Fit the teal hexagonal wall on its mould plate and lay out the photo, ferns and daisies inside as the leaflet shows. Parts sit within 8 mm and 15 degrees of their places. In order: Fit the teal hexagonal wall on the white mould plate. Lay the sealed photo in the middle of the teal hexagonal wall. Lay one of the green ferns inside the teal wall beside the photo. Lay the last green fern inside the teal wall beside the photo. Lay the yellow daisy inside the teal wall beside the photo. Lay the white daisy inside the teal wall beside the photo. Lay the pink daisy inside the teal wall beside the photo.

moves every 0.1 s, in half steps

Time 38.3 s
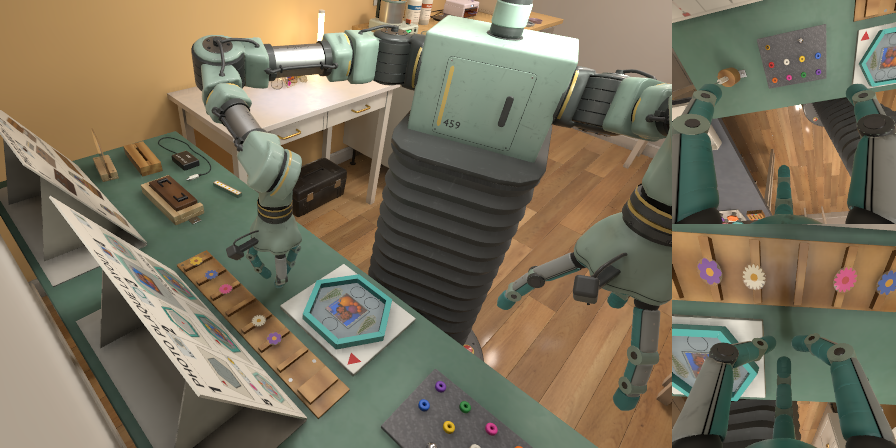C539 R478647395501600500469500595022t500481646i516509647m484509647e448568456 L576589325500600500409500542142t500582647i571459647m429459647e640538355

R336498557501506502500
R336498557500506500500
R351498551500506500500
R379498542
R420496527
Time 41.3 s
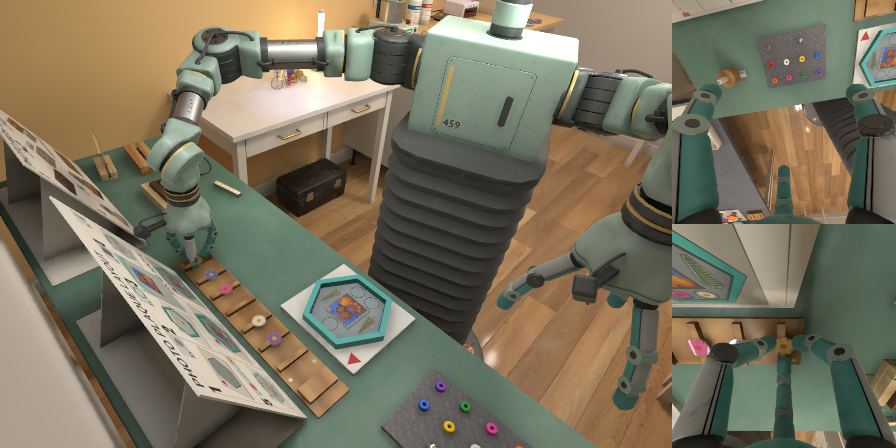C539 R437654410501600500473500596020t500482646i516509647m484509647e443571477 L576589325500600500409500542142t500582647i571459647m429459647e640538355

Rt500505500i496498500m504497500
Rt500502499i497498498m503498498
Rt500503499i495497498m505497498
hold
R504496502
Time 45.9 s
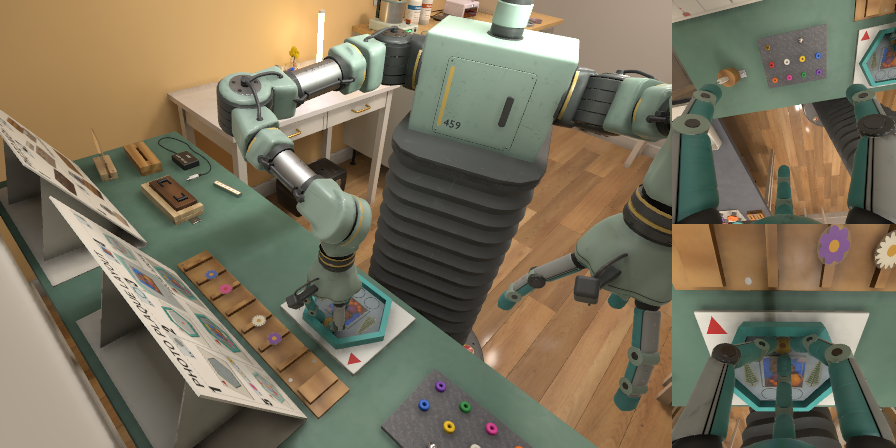C539 R509654375500600500473500596018t500483647i515508646m486508647e465575427 L576589325500600500409500542142t500582647i571459647m429459647e640538355

R492458503500494500500
R467446501500470500500t500498500i502501500m498501500
R425456500500434500500
R388476498500400500500e470448534 Le492502498
R366490498500384500500
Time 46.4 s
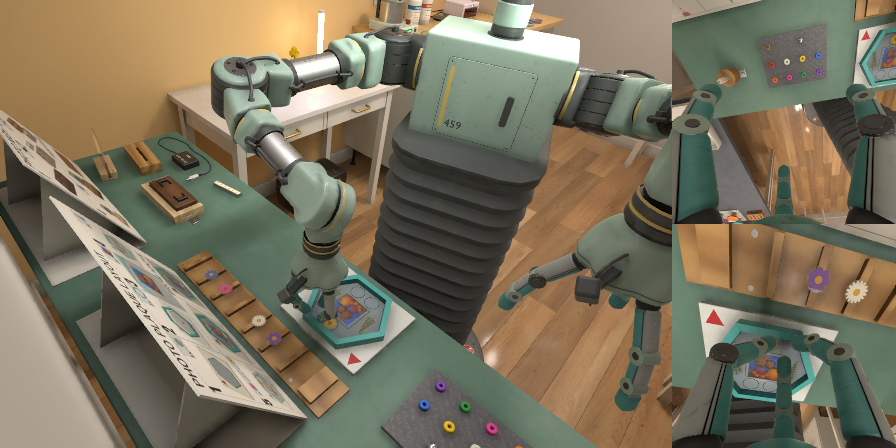C539 R500647375500600501447500585022t500481647i516509646m484509647e462568431 L577589325500600500409500542142t500582647i571459647m429459647e640538355

R366494498498382501500
R381496498498394501500
R401498499500410500500
R435498500500440500500
hold
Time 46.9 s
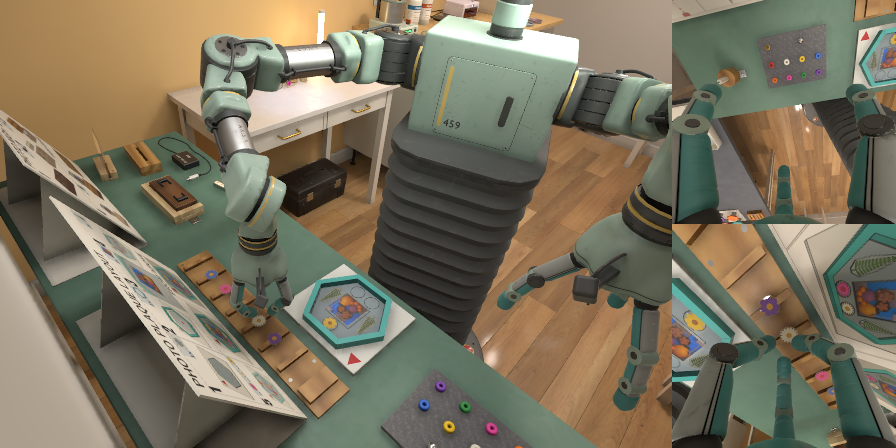C539 R476647374500600500405500530022t500481647i517509646m484510647e457563438 L576589325500600500409500542142t500582647i571459647m429459647e640538355

hold
hold
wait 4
R503496501
hold
hold
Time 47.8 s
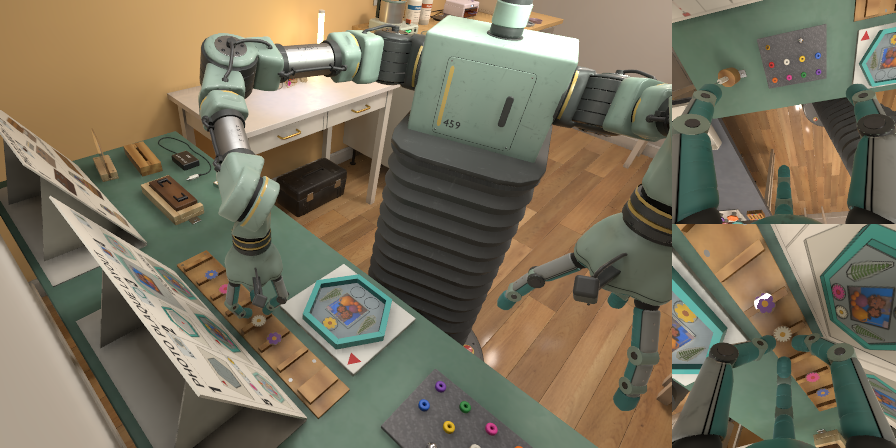C539 R475647374500600500403500526022t500481647i517509646m484510647e457563438 L576589325500600500409500542142t500582647i571459647m429459647e640538355

hold
R502498503
hold
R502500503
R501512502
R501524502
R503532501
R503532501
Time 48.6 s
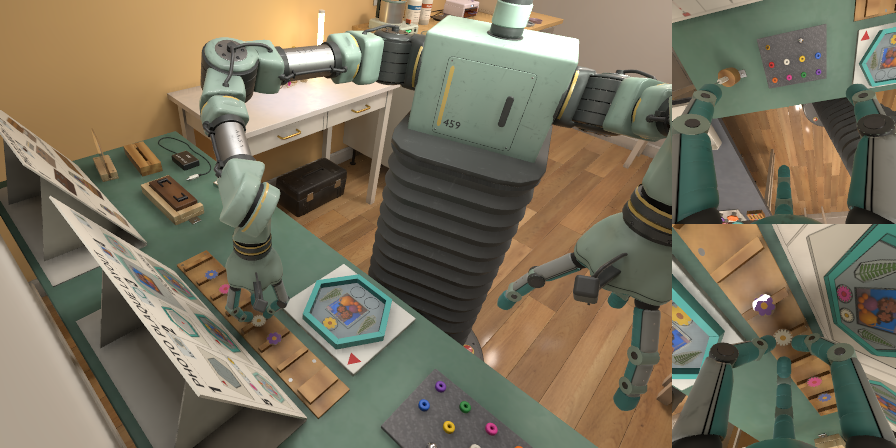C539 R475649374500600500403500526022t500481647i517509646m484510647e457565437 L576589325500600500409500542142t500582647i571459647m429459647e640538355

R503526501
R501520502
R501510502
hold
hold
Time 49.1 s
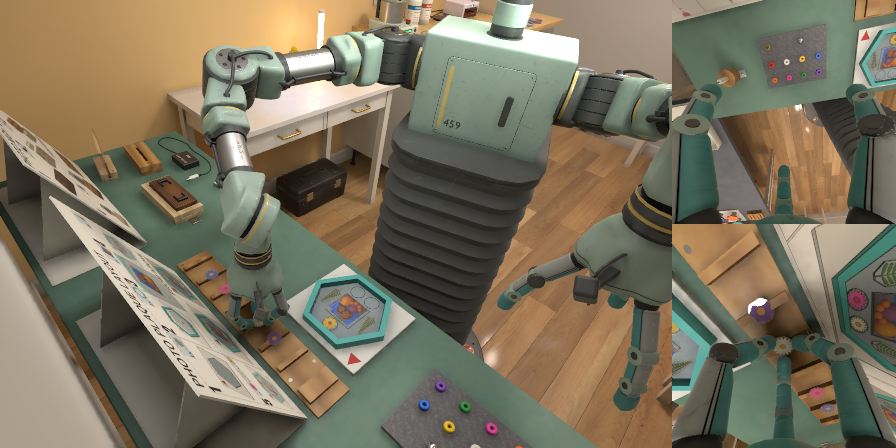C539 R475654374500600500403500526022t500481647i517509646m484510647e458568437 L576589325500600500409500542142t500582647i571459647m429459647e640538355

R502498503
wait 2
Rt500505500i496498500m505497500
hold
Rt500505500i496498500
Rt500502499i497499499m504498498
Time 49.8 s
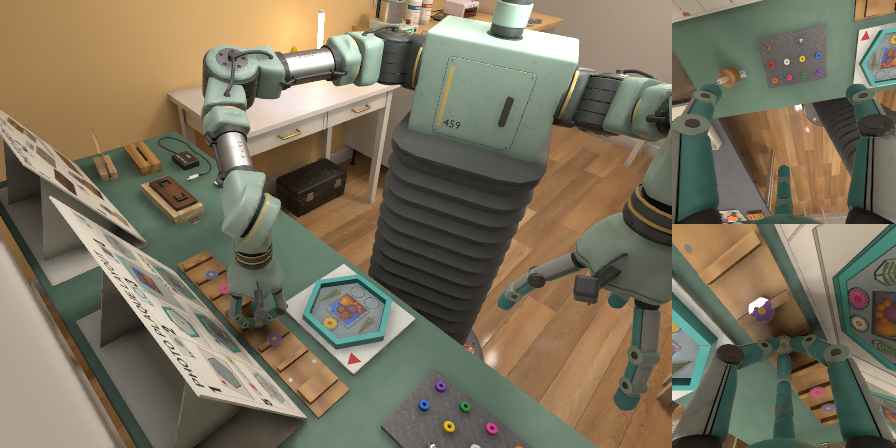C539 R475654374500600500403500526014t500486647i514508647m487508647e458568437 L576589325500600500409500542142t500582647i571459647m429459647e640538355

Rt500503499i495498498m505497497
hold
hold
Ri496498498
R501492502
R502478503
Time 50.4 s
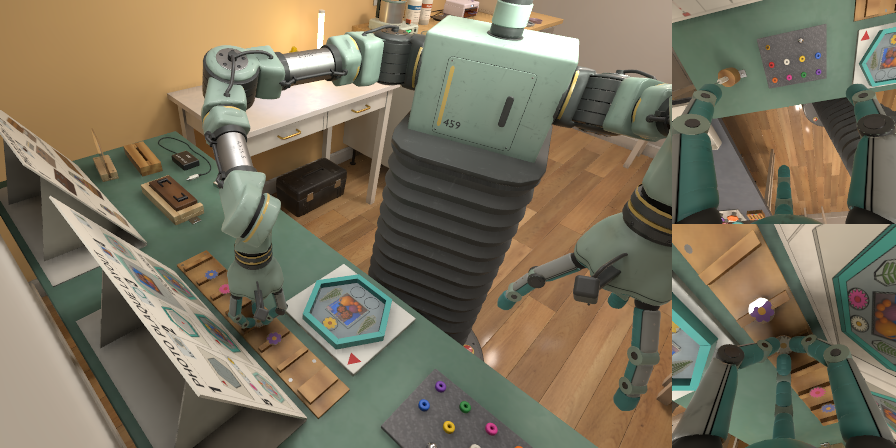C539 R475654374500600500403500526013t500486647i514508647m488507647e458568437 L576589325500600500409500542142t500582647i571459647m429459647e640538355

R514462507
R534448518
R567452532
R600468549
R627484560
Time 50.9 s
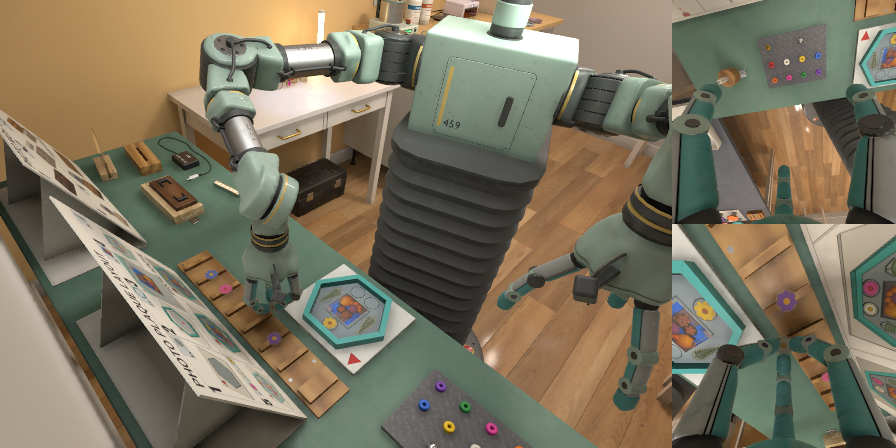C539 R484647378500600500403500526013t500486647i514508647m488507647e457562438 L576589325500600500409500542142t500582647i571459647m429459647e640538355

R641494567
R645496569
R645498569
R630502562
R608508553
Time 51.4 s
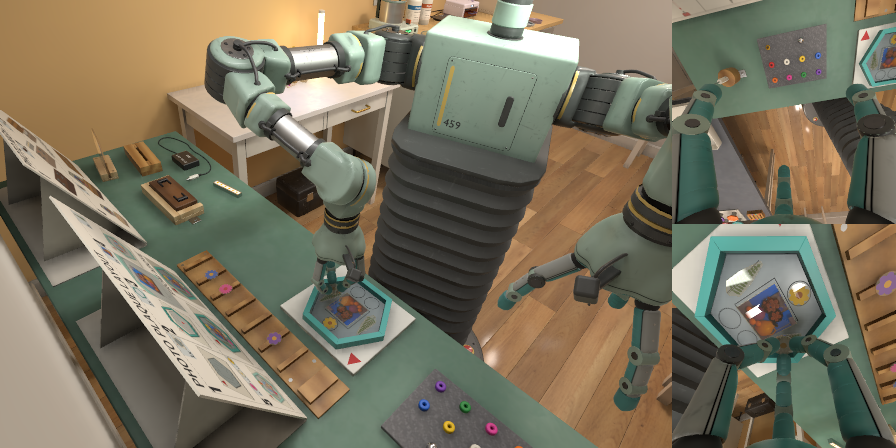C539 R510646389500600500403500526013t500486647i514508647m488507647e461563432 L576589325500600500409500542142t500582647i571459647m429459647e640538355

R575520537
R543530524
R519536511
R506534506
R501524502
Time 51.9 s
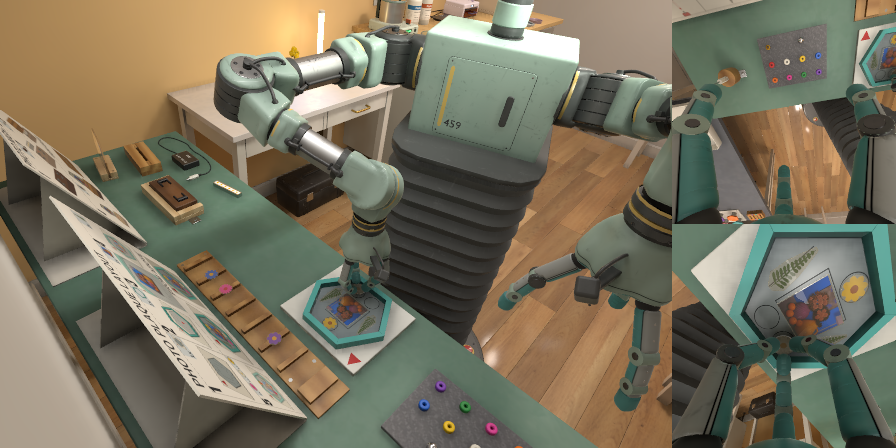C539 R523652395500600500403500526013t500486647i514508647m488507647e465568427 L576589325500600500409500542142t500582647i571459647m429459647e640538355

R499512503
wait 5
R499500503
hold
hold
hold
Rt500500499i498499499m501500499
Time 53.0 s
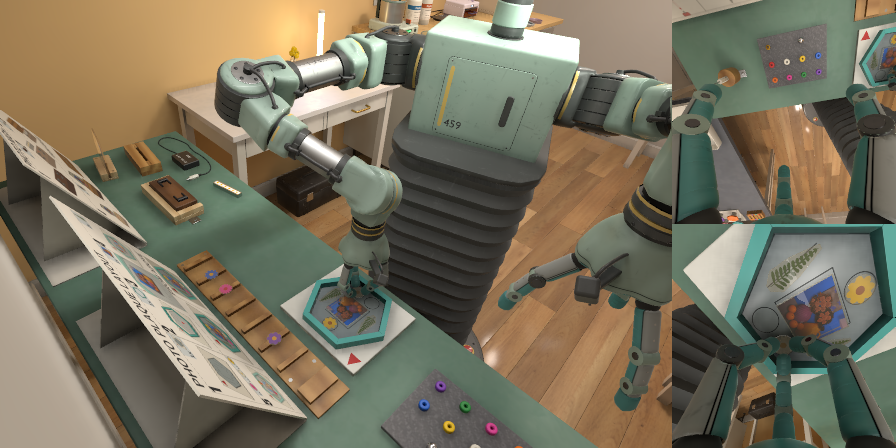C539 R522654395500600500403500526013t500486647i514507647m488507646e465569427 L577589325500600500409500542142t500582647i571459647m429459647e640538355

Rt500498500i500501500m499501500
Rt500497500i501501500m497502500
R499498503
Ri501501500
R497484502m496503501
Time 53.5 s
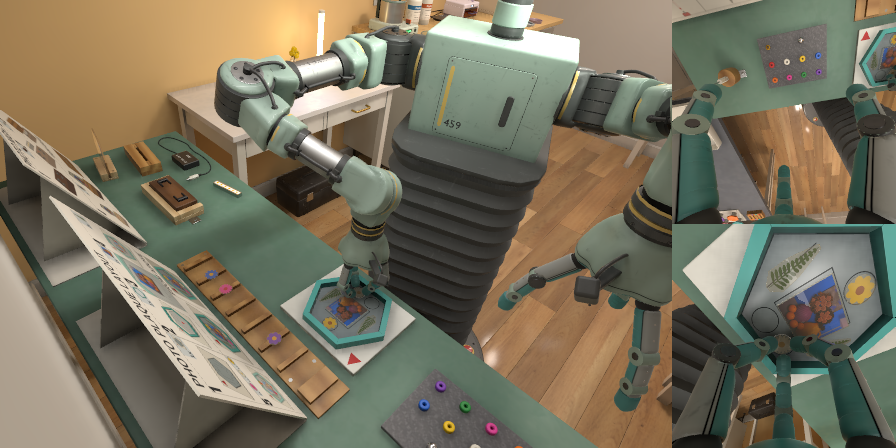C539 R522654395500600500403500526016t500483646i514508646m487507645e465569427 L576589325500600500409500542142t500582647i571459647m429459647e640538355

R489460502t500499500m496503502
R460448501t500498500i502501500m494504502
R414456497m498501501
R370474496
R338490495
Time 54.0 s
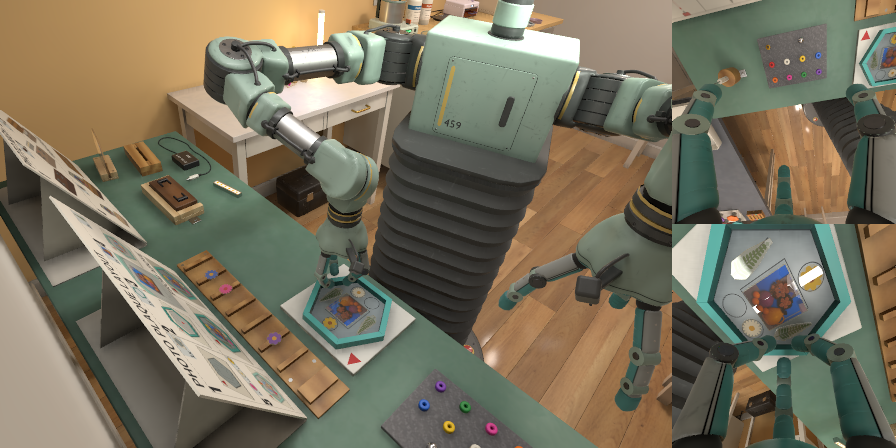C539 R508647394500600500403500526022t500481647i516509646m483510647e459563435 L577589325500600500409500542142t500582647i571459647m429459647e640538355

R325496494
R321498495m501500499
R322498494
R322498494
R337498494
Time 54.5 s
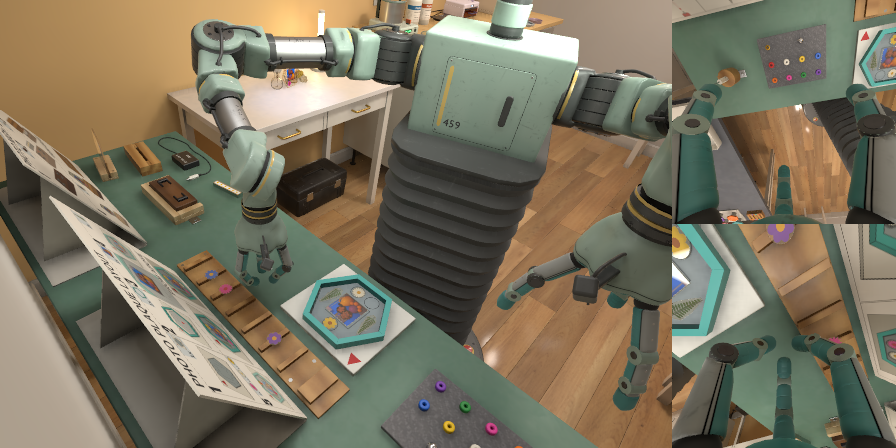C539 R472647393501600500403501526022t500481647i516509646m484510646e449562453 L576589325500600500409500542142t500582647i571459647m429459647e640538355

R364496495
R405496498
R450496500
hold
hold
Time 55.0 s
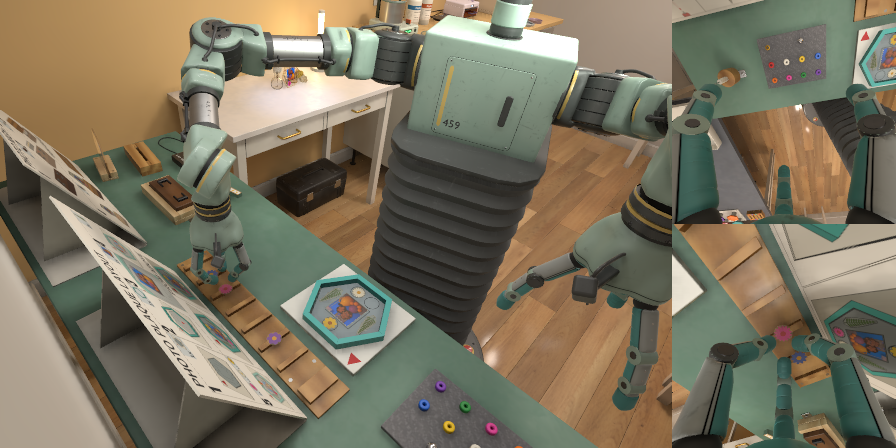C539 R456647392501600500403501526022t500481647i516509646m484510646e447562458 L576589325500600500409500542142t500582647i571459647m429459647e640538355

R503498501
hold
R501500502
R503510501
R502522499
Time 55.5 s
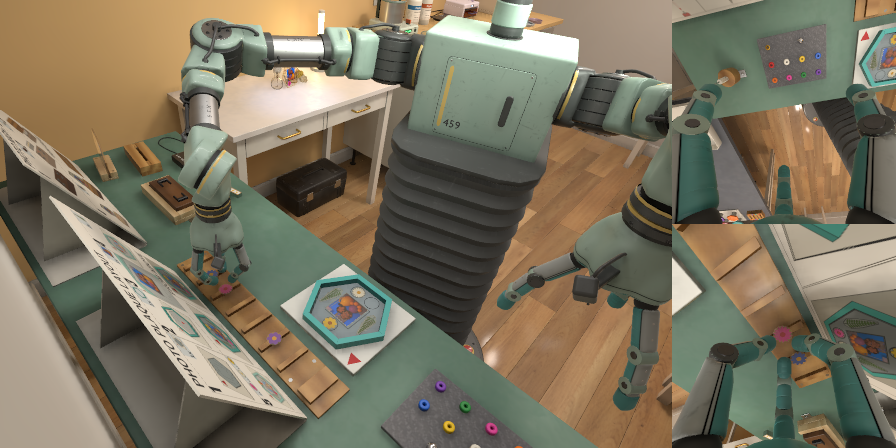C539 R456647392500600500403500526022t500481647i516509646m484510646e448562458 L576589325500600500409500542142t500582647i571459647m429459647e640538355

R503530498
R503532498
R503526501
R503520501
hold
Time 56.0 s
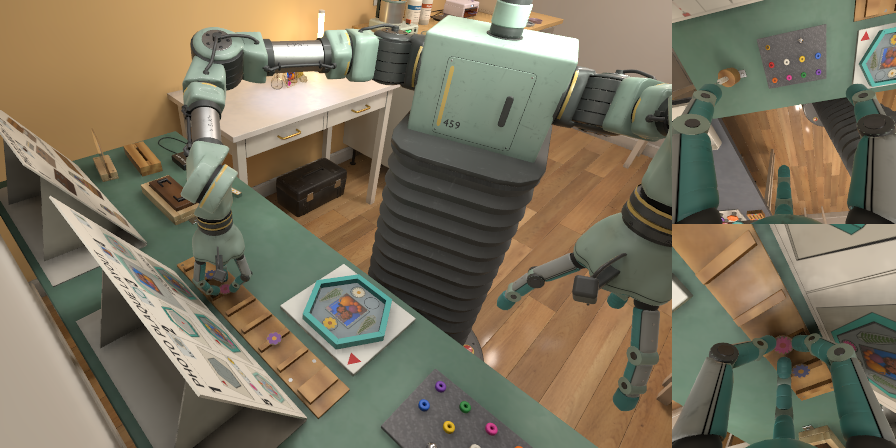C539 R456654392500600500403500526022t500481647i516509646m484510646e448566456 L576589325500600500409500542142t500582647i571459647m429459647e640538355

hold
hold
R502498503
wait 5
R504498502
hold
hold
hold
Rt500504500i497498500m503498500
Rt500505500i496498500
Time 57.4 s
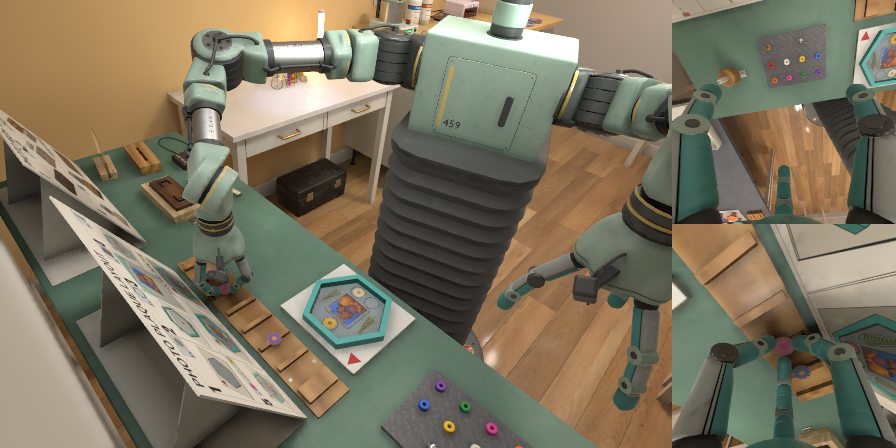C539 R456654392500600500403500526022t500481647i516510646m484510646e448566456 L576589325500600500409500542142t500582647i571459647m429459647e640538355

Rt500505500i496498500m503498500
Rt500501500i499499500m501499500
Rt500503498i495497498m504497498
Rm505497498
Rt500503499
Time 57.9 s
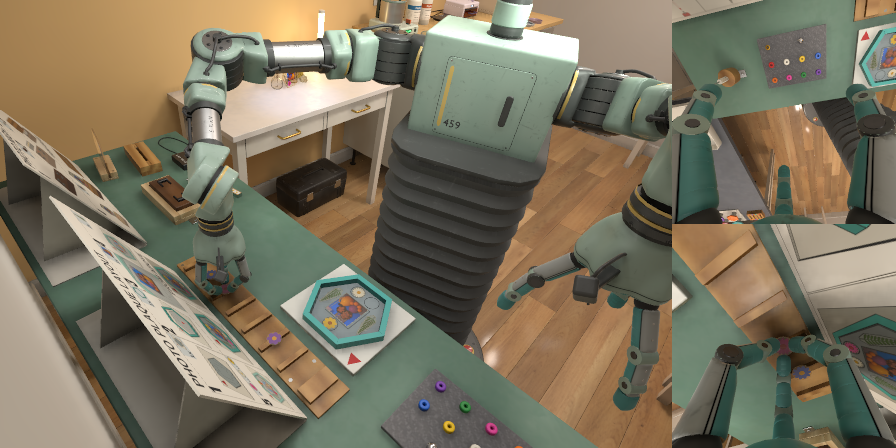C539 R456654392500600500403500526013t500486646i513507646m486507646e448566456 L576589325500600500409500542142t500582647i571459647m429459647e640538355

hold
R501496502
R501484502
R506470501m504498498
R523454502
R548448499
